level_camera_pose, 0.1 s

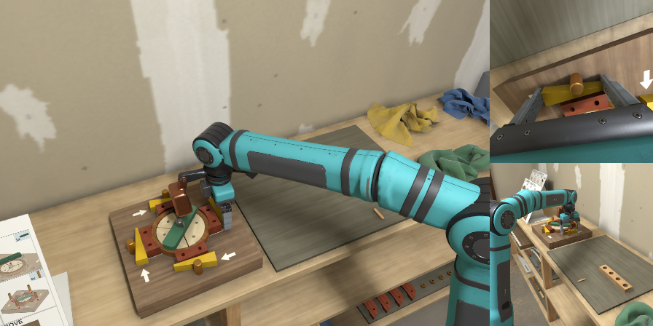R -70 785 692, 0 100 0, 33 0 -94, 99. Camera 1710, -1 67 75, 100 1 0
R482696423500600500533500406099

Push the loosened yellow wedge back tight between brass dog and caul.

R483696422500600500532500405089
